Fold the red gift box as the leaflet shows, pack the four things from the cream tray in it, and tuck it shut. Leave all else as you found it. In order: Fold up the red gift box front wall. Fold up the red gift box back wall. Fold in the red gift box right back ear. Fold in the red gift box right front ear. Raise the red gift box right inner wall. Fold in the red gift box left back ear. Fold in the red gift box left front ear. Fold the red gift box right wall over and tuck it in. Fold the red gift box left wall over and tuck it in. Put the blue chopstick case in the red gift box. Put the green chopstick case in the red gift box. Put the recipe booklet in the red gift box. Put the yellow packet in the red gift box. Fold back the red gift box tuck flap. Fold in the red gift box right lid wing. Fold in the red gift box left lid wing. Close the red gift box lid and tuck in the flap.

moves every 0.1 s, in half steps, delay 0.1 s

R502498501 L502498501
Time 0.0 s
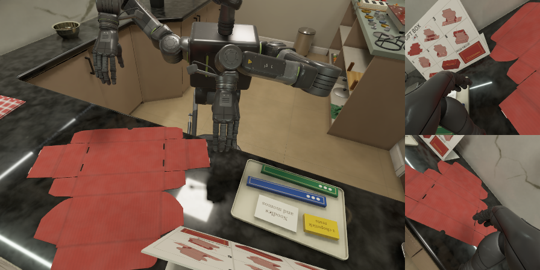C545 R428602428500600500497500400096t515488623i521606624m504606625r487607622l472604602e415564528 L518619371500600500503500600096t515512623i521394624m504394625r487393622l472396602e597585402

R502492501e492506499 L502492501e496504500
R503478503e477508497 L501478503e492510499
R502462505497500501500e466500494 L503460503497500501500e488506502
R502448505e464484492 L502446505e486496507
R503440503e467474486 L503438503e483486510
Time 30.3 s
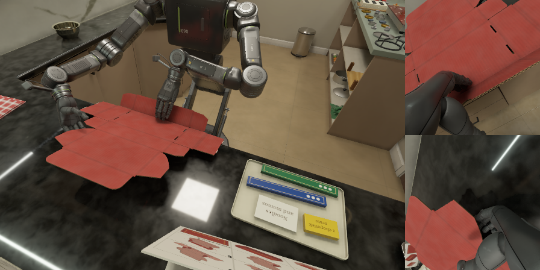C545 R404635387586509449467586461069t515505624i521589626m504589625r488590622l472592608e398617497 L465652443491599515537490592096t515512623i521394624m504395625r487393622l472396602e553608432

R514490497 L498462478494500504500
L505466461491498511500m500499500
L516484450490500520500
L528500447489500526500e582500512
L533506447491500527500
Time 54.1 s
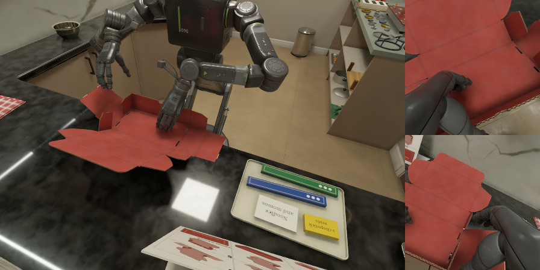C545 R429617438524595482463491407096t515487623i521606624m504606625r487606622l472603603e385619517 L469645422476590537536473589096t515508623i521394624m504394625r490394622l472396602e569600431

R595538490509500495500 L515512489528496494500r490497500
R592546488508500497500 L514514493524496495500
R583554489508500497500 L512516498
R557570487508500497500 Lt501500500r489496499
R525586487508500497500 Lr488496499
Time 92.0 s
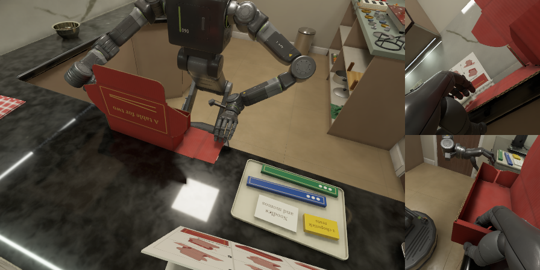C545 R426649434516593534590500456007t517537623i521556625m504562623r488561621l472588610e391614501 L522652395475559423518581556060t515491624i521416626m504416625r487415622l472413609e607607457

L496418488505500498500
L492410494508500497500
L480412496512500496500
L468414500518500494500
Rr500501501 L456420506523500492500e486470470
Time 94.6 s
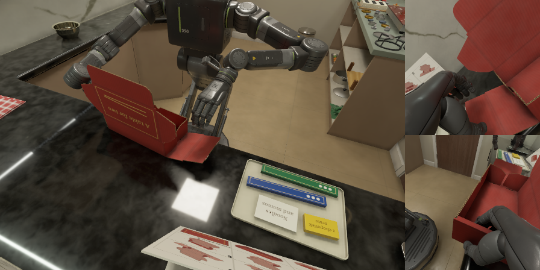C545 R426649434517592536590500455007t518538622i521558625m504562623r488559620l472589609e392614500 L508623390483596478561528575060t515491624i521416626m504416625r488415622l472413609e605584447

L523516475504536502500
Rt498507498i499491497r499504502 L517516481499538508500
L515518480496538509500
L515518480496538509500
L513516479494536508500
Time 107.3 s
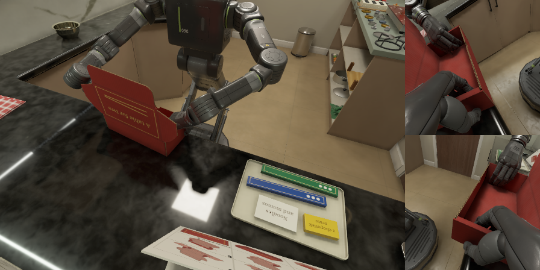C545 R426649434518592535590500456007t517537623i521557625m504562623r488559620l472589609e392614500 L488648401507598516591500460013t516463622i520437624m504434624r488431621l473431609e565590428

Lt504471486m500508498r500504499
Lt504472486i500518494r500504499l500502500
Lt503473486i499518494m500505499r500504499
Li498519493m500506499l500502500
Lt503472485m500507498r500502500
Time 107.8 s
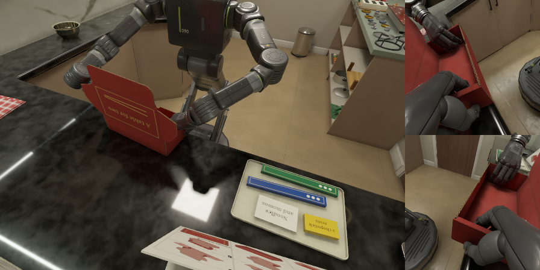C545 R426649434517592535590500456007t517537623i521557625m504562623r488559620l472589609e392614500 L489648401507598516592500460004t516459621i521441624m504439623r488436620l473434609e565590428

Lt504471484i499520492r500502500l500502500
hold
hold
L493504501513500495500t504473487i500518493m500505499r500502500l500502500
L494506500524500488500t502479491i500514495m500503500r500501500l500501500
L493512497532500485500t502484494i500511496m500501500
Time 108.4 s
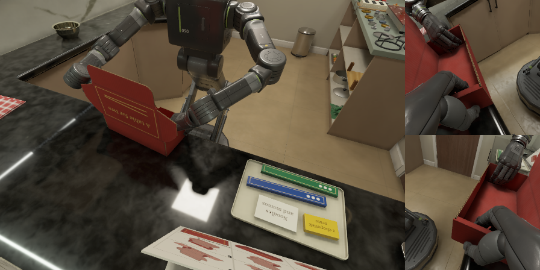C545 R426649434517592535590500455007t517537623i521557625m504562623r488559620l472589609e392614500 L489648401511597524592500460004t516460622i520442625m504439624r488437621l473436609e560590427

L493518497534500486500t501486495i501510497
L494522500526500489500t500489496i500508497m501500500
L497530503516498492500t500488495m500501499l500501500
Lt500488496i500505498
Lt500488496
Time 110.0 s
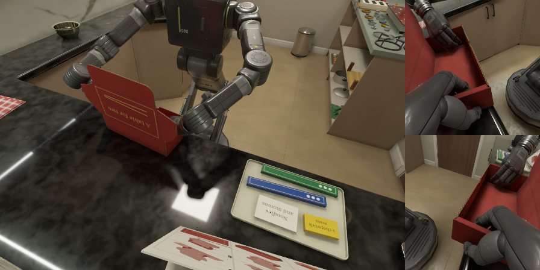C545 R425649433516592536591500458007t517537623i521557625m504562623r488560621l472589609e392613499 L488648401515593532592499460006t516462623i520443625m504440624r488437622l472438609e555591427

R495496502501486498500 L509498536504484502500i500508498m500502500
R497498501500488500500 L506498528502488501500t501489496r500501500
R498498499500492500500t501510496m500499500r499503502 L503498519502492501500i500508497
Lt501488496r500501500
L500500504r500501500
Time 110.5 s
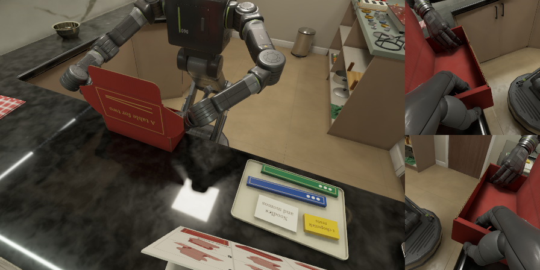C545 R424649433513592537594500467007t517536623i521556625m504561623r488560621l472589609e394611496 L489648407512593535595499470006t516463624i521443625m504441625r488439621l473438609e564591428

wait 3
Rt502511496r499502501
R502498505
hold
R502498505
hold
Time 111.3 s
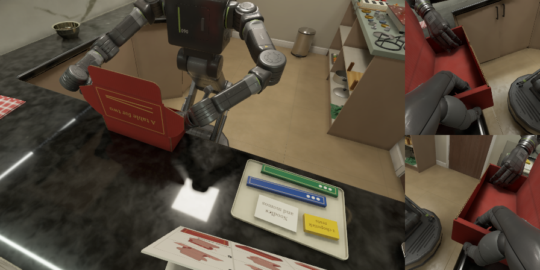C545 R424649433513592537594500467007t517536623i521556625m504561623r488559621l472589609e394611496 L489648407512593535595499470006t516463624i521443625m504441624r488439621l473438609e564591428

hold
hold
B501502500
B505508500
B512518500
B519530499
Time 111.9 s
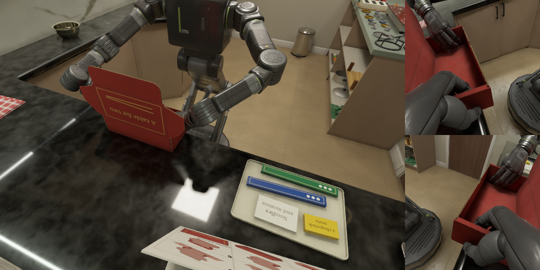C545 R426648431514592536594499466007t517536623i521556625m504561623r488559622l472589609e396611493 L491648405512593535595499470006t517462624i521443625m504441625r488439621l473438609e566591424

B525539499
Lt502488496r500501500 B529546499
B532550500
L498498504500498500500 B533552499
B533551499
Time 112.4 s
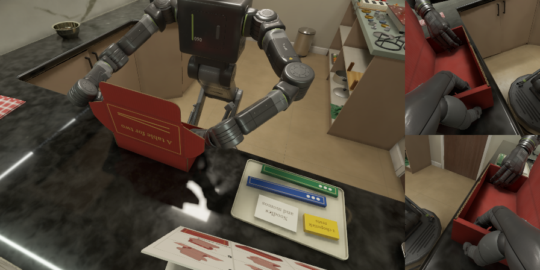C545 R444649405513592537594500466007t517536623i521556625m504561623r488559621l472589609e414611469 L509648379512593535595500470006t517463624i521443625m504441625r488439622l473438609e584591400

B531549499
B527543500
B523536500
B517527500
B510517499
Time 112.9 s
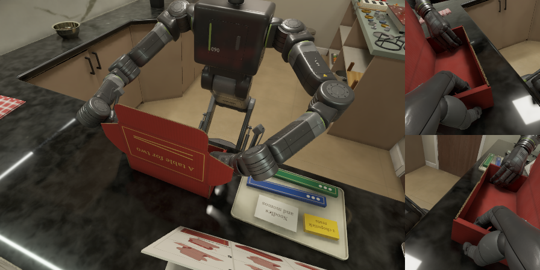C545 R460649384513592537594500466007t517536623i521556625m504561623r488559621l472589609e429611449 L524648358511593535595500470006t517463624i521443625m504441625r488439622l473438609e600590379

hold
hold
hold
L499500502
hold
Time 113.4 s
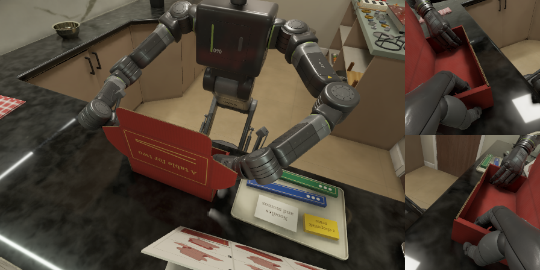C545 R460649384514592537594500466007t517536623i521556625m504561623r488559621l472589609e430611447 L525648358512593535595499470006t517463624i521443625m504441625r488439622l473438609e600591377

hold
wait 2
R499498502500500500500t501511497i499492497r500501501 L499498502500500500500t502488496i499508497r500501500
Rt500505498i499496498r500501500l500501500 Lt501494498i500504499
Rt500499500i501500500r500500499l500501500 Lt500501500i501500500m500499500r500499500
Ri501501500m500501500r500501500 Li500499500l500499500
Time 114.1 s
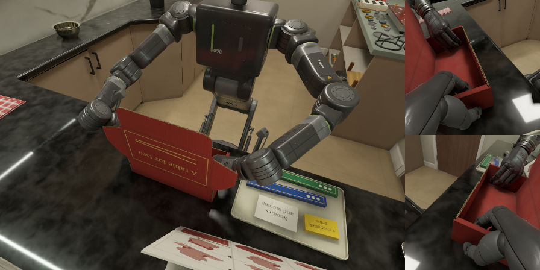C545 R460649383514592537594500466008t517535623i521557625m504561623r488559621l472589609e430611447 L525648357512593535595499469007t517463624i521443625m504440625r488439622l473438609e600591377

Rt500498500i500501500m500502500r500502500l500501499 Lt500502500i500498500m500498500r500498500l500498500
Rt500498500i500502500m500503500r500503501l500503499 Lt500502500i500498500m500497500r500497500l500497500
Rt500497500i500503500m500504500r500504500l500504499 Lt500503500i500497500m500496500r500496500l500496500
Rt499493501i500511500m500506501r500506500l501504499 Lt499509500i500490500m500491500r500491500l500491500
Rt499493501i500510500r500506500l500504498 Lt499514500i500486500m500488500r500489500l500488500
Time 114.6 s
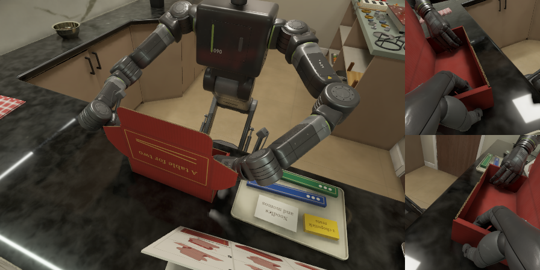C545 R460649383514592537594500466018t517531624i522562625m504566624r488564621l472591608e430611447 L525648357512593535595499469018t517468624i521437625m504435625r488434622l472432609e600591377

Rm500503501r500506500l500502499 Lt498512501m500491501l500491500
Rt499497500l500501500
Rt499498500m500501501l500497501 Lt499503500
hold
Rl500497501
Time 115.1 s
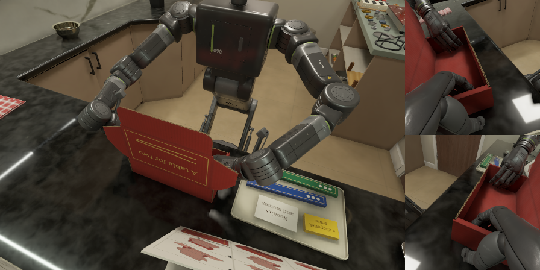C545 R460649383514592537594500466029t515525624i522569625m504569625r488570621l472590609e430611447 L525648357512593535595499469040t515481624i521426625m504426626r488425622l472423609e600591377

Rl500497501
Rl500496501
Rl500498500
Rl500496500
Rl500498500
R502474505497504501500l500496500 L505470504497496501500
R501436509493510501500l500496500 L507428509493490506500
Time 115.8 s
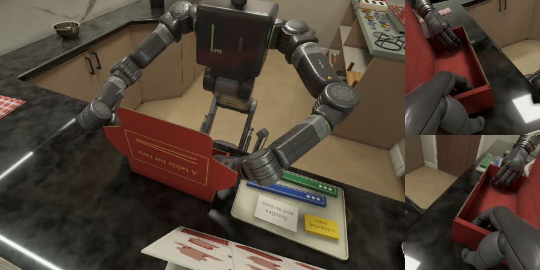C545 R460647383514592537594500465029t515525624i522569625m504569625r488570621l472584609e429611448 L525647357511593534595499470040t515481624i521426625m504426626r488425622l472423609e601590377

R499416513487520501500l500495500 L511404511489482511500
R498426516482528501500l500495500 L514412512486474514500e577460517
R493440517483532499500l500495500 L521434507485466511500
R490448513486534498500l500495500 L528454496485462505500
R486458512491536496500l500495500 L534472486489462500500
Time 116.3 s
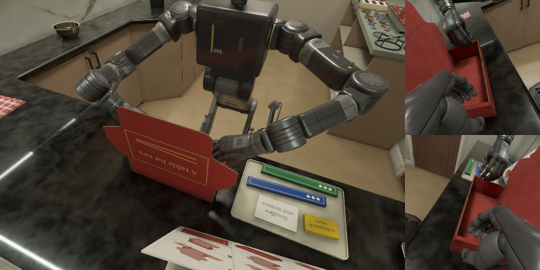C545 R459631386520596520583495445030t515525624i522569625m504569625r488570621l472576609e420611459 L529629358497597524600505493040t515481624i521426625m504426626r488425622l472423609e620581382

R482468512497536492500 L538482481491462496500
R477476514502536490500 L541488480492460494500
R475480513505536489500 L541488480492460494500
R475482513505536487500 L541488480492460494500
R475484513505536487500 L541488480492462494500
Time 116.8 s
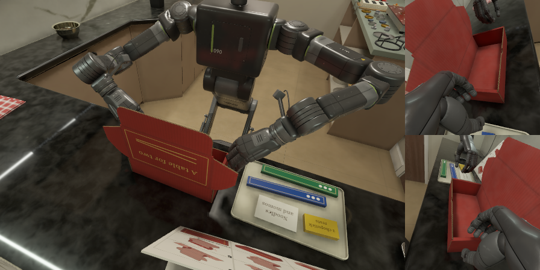C545 R454624388532594513561489421030t515525624i522569625m504569625r488570621l472572609e415611471 L538625352494599515596502527040t515481624i521426625m504426626r488425622l472423609e632577388

R475482513505536487500 L540490482493462495500e535480525
R474482515505536487500 L543492485494460493500
R474482515505536487500 L543496490494460493500
R474484515505536487500 L545502497496460494500
R475482513505536487500e483488545 L545504501495460496500
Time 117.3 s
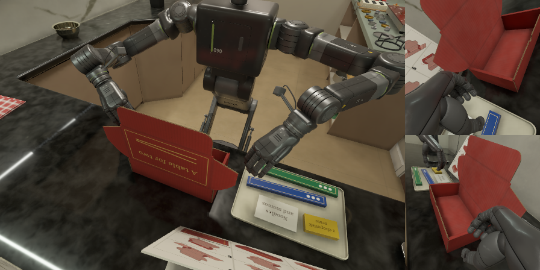C545 R448620391546589504532488406030t515525624i522569625m504569625r488570621l472572609e411610483 L549625348495600508582499558040t515481624i521426625m504426626r488425622l472423609e641573394

R475484513507534488500e483484545 L544504503495460496500
R475482513507534488500 L542504502495460496500
R477482514505536487500 L542504502498460495500
R475484513505536487500 L545506501498458495500
R476484516505536487500 L544506503497458497500
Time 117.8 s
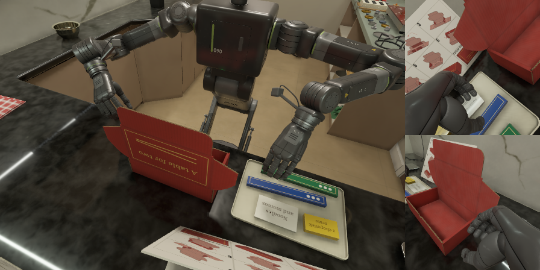C545 R442616394555583493501492400030t515525624i522569625m504569625r488570621l472572609e408607494 L560626348497600503556499583040t515481624i521426625m504426626r488425622l472423609e647574400

R476484516507536488500 L546510499495460496500
R477482514507536488500 L547518496496460494500
R477482514505536487500 L543542485498468495500
R477484514505536489500 L538572470499482497500
R481488509504526491500 L527568470500492500500
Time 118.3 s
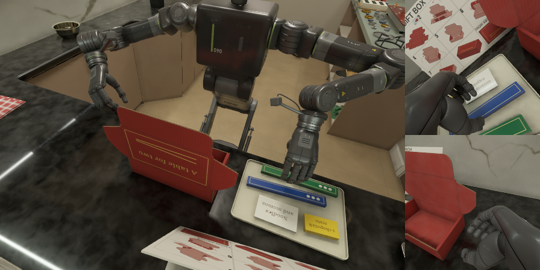C545 R436612397559578479469498405030t515525624i522569625m504569625r488570621l472572609e406601505 L571635345500600500530500595040t515481624i521426625m504426626r488425622l472423609e649576403

R492492503 L515538485
hold
R500498500500500500500
hold
hold
hold
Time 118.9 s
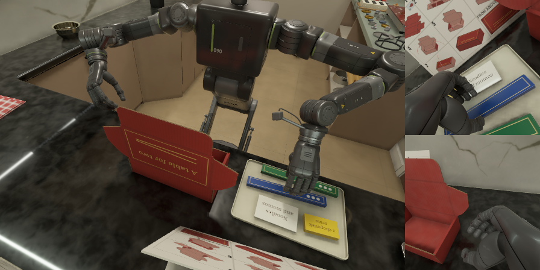C545 R435611397560577476464500407030t515525624i522569625m504569625r488570621l472572609e406600506 L573640343500600500529500596040t515481624i521426625m504426626r488425622l472423609e649577403

hold
L501498498
hold
R500500500
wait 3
L500516500
L499532497e494502493
L499544497e491504490
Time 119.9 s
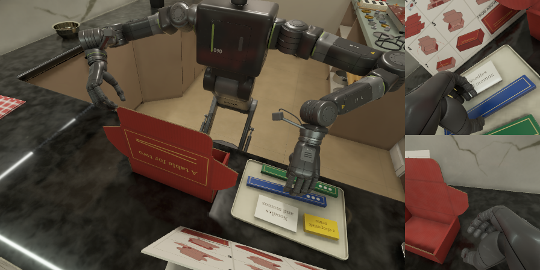C545 R435611397560577476464500407030t515525624i522569625m504569625r488570621l472572609e406600506 L573642343500600500529500596040t515481624i521426625m504426626r488425622l472423609e649578403

L498540499
L500532500
L500518500
hold
L499502502
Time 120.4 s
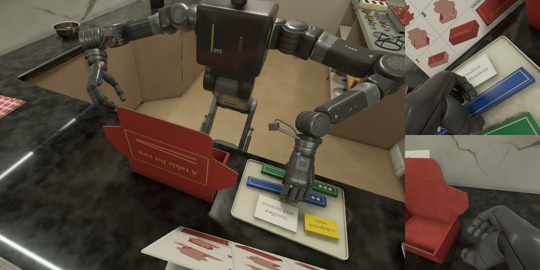C545 R435611397560577476464500407030t515525624i522569625m504569625r488570621l472572609e406600506 L573650342500600500529500596040t515481624i521426625m504426626r488425622l472423609e647579401

hold
hold
Lt500497500i500503500m500503500r500503500l500503500
Lt500491500i500508500m500506500r500509500l500508500
Lt500490500i500505500r500505500l500510500
Lt500496500i500505500m500506500r500506500l500505500
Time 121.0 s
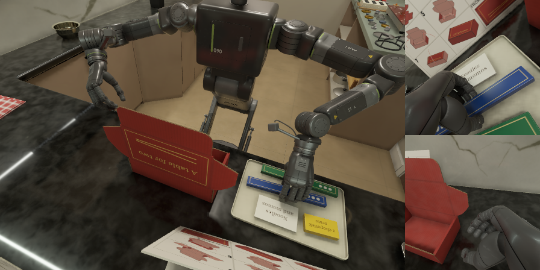C545 R435611397560577476464500407030t515525624i522569625m504569625r488570621l472572609e406600506 L573650342500600500529500596030t515475625i521431626m504430626r488431622l472430609e647579401

Lt500501500i499500500m500503500r500501500l500503500
Lt500496499i499503499m500501499r500502499l500503500
Lt501489498i500504499m500501499r500502499
Lt501486497i500506499
Li500506499m500502499r500501500
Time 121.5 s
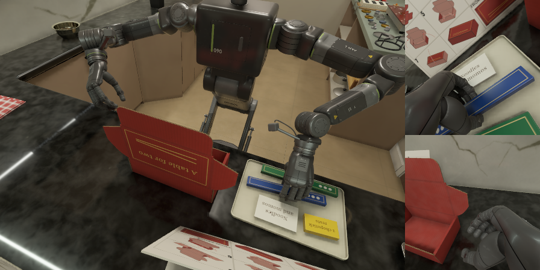C545 R435611397560577476464500407030t515525624i522569625m504569625r488570621l472572609e406600506 L573650342500600500529500596028t515475625i521432625m504431625r487432622l472435609e647579401

Li500507498m500504499l500501500
Lr500502500
hold
Lt500488497
hold
L497474501
L495432502
L476406510500504500500
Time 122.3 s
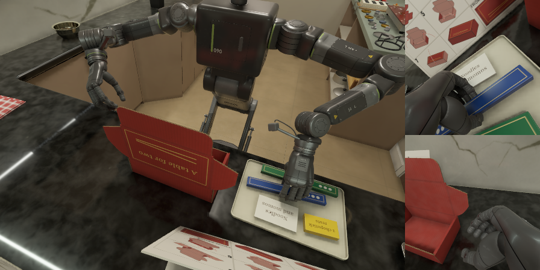C545 R435611397560577477464500407030t515525624i522569625m504569625r488570621l472572609e406600506 L572647342500600500529500596028t516474624i521432625m503432625r487432622l472436609e648578402

R499498502 L448408522500506500500
L421424530500510500500
L406440535500510500500e449478451
L397460533501508498500t499488497m501503499r500503499e433476442
L394472532500506500500
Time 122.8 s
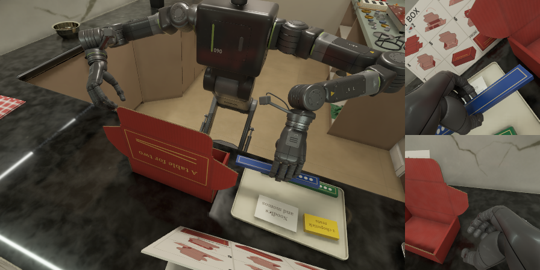C545 R435611397560577477464500407030t515525624i522569625m504569625r488570621l472572609e406599506 L556628349500600500535500594028t516474624i521432625m504432625r487432622l472436609e639573393

L388484529500504500500
L388494525
L387496522e393494445
L386498524e392490453
L389498523
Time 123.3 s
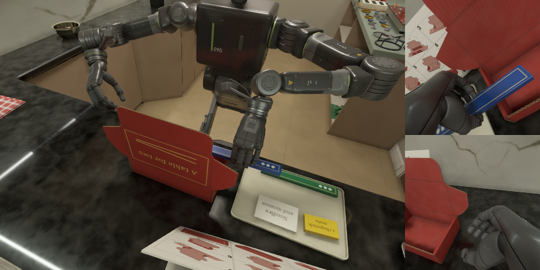C545 R435612397560577477464500407030t515525624i522569625m504569625r488570621l472572609e406600506 L528625355500600500537500593028t515475624i521432625m504432625r487433622l472436609e614571379

L389496523
L387498522499500502500
L388500521497500503500e384498489
L391504507491500505500
L395510487484500506500
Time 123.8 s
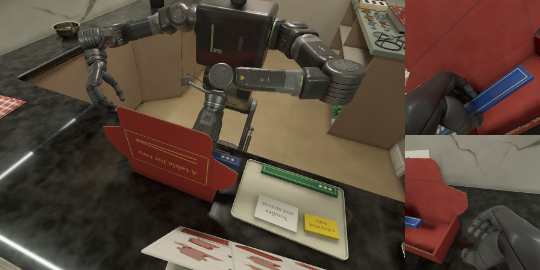C545 R434611397560577476464500407030t515525624i522569625m504569625r488570621l472572609e406599506 L499626361500600499537501593028t515475624i521432625m504432625r487433622l472436609e585571375

L422514479484500506500
L460508486489500506500
hold
hold
R504496502
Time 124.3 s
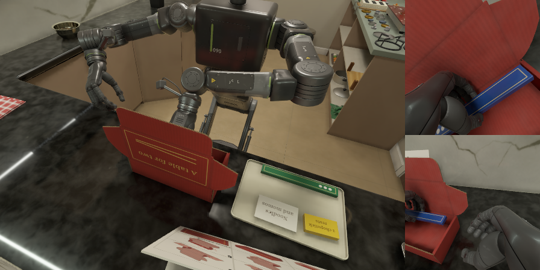C545 R435612397560576477464500407030t515525624i522569625m504569625r488570621l472572609e406599506 L485628357496599490537510592028t515475624i521432625m504432625r487433622l472436609e575574375

hold
hold
hold
L504498500
hold
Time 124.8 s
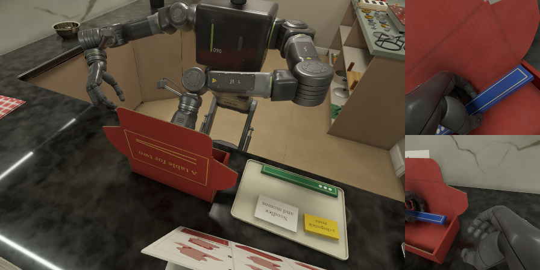C545 R434611397560576476464500407030t515525624i522569625m504569625r488570621l472572609e406599506 L485628357496599490537511592028t515475624i521432625m504432625r487433622l472436609e576574375

hold
hold
L504522502496500500500
L504546502493500501500
L505564504492500503500e493534501
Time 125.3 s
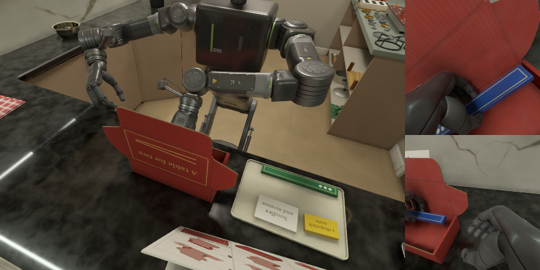C545 R435611397560576476464500407030t515525624i522569625m504569625r488570621l472572609e406599506 L485631357496599489537512592028t515475624i521432625m504432625r487433622l472436609e575577375

L503564503490500504500e495534502
L503562503490500504500e495536502
L503556503491500505500e494538504
L503544503e494530504
L502528501497500501500
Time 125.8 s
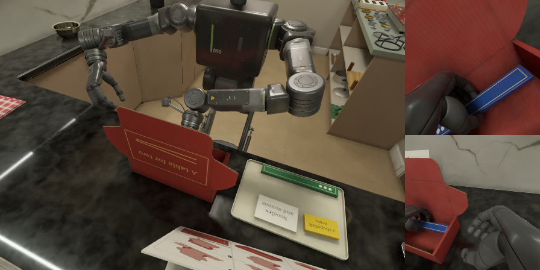C545 R435611397560576477464500407030t515525624i522569625m504569625r488570621l472572609e406600506 L486647357492598481536520591028t515475624i521432625m504432625r487433622l472436609e575585376

L502514501
hold
hold
Lt499491498i499505499m500502499r501502499
Lt500497500i500502500m500501500r500501500
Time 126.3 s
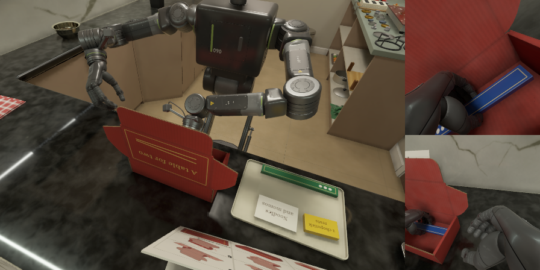C545 R435611397560576476464500407030t515525624i522569625m504569625r488570621l472572609e406600506 L485649357492598481536521591028t515474624i521432625m504432625r487433622l472436609e574586376

Lt500501500i500499500m500499500r500499500l500499500
Lt500501500m500499500r500499500l500498500
Lt500502500i500498500m500498500r500498500l500497500
Lt500503500i500498500m500498500r500497500l500497500
Lt500504500i500498500m500497500
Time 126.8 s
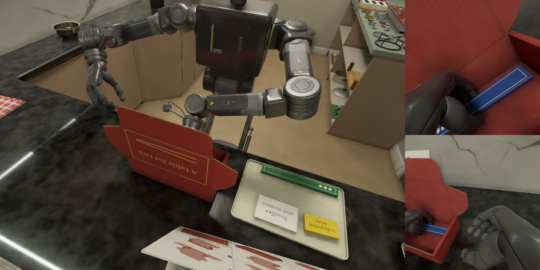C545 R435611397560576476464500407030t515525624i522569625m504569625r488570621l472572609e406600506 L485649357492598481536521591031t515475624i521429625m504430626r487430622l472433609e574586376

hold
Lt500505501i500500499
Lt500506501i500501500m500498500
Lm500498500
Lt500507501
Lm500498500
Lt499508501
L504476502t499510501i500498500m500495500r500496500l500495500
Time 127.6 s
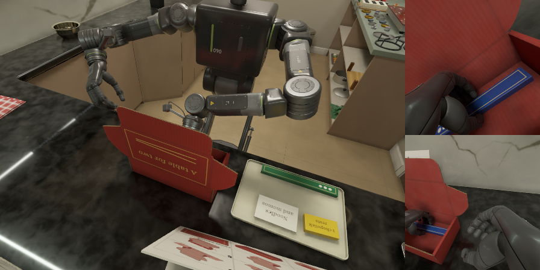C545 R435611397560576476464500407030t515525624i522569625m504569625r488570621l472572609e406600506 L485649357492598481536521591033t516476624i521429625m504428625r487428622l472432609e574586376

L504436502503500499500t499511500i500497500r500497500l500491500
L506404507510500496500t500504500m500496500e507442494
L512400518521500491500t500497500e509434495
L534416518526500489500t500495500m500501500e526442495
L563440509525500491500m500502500e556460495
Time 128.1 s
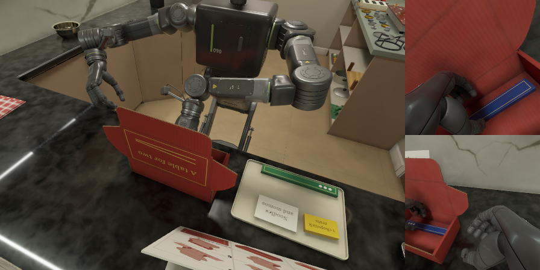C545 R434611397560576476464500407030t515525624i522569625m504569625r488570621l472572609e406600506 L488630360497600492537508593043t515483625i521426625m504423625r487425622l472423609e578574375

L589462494518502494500e581478497
L603480482t500499500m500501500e597490501
L608490475e603496508
L608494473e606498516
L610494474e603496523
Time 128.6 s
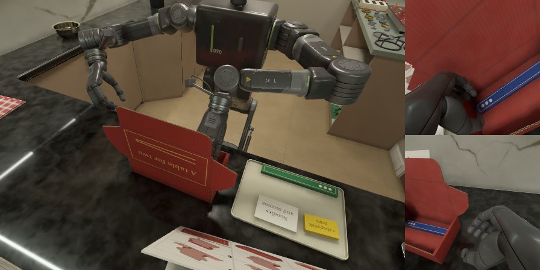C545 R435611397560576477464500407030t515525624i522569625m504569625r488570621l472572609e406600506 L513625356500600500538500593040t515481625i521426625m504425625r487425622l472423609e602571376

L608494475e603498529
L610496474e604502537
L610494474e601500544
L612496481
L611498494
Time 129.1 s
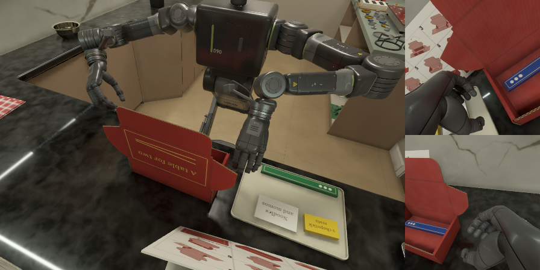C545 R435611397560576476464500407030t515525624i522569625m504569625r488570621l472572609e406600506 L540624350500600500538500593040t515481625i521426625m504425625r487425622l472423609e628571386

L611504509
L610506522500498500500
L605508528
L606510531
L605516528
